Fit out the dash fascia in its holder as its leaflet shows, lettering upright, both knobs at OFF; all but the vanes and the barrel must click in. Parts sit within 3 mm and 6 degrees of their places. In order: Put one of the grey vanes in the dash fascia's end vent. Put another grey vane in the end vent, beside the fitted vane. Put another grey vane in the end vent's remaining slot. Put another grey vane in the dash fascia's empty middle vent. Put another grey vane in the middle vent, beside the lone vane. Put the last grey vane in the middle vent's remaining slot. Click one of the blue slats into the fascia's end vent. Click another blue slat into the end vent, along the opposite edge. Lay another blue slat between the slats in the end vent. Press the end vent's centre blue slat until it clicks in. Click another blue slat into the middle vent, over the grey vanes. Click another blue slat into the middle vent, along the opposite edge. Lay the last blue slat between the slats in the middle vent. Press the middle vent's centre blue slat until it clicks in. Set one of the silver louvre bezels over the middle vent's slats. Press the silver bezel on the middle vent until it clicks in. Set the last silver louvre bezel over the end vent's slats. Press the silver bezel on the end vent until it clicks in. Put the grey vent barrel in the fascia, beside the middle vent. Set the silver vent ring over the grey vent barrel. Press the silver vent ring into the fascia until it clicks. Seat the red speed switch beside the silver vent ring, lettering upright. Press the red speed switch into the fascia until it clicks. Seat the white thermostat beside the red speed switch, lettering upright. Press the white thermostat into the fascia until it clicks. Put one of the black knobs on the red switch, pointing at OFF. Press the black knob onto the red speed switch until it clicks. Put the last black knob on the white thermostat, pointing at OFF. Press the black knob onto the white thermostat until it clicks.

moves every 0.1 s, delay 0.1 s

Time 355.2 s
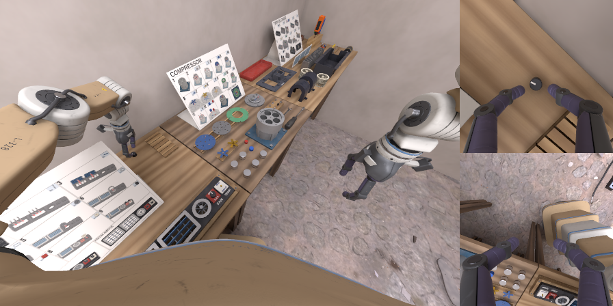C555 R580600294500600500471500404050t500466646i500533646e625520270 L387642355476597497490500599033t500525646i500475647e413553307

hold
L498505496
L496511496
L497513496501500500500
L499511497
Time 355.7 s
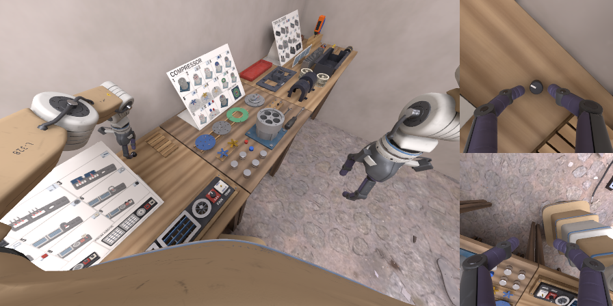C555 R580600294500600500471500404050t500466646i500533646e625520270 L386646355476597497490500599033t500525646i500475647e415556307

hold
hold
L501498497
hold
hold
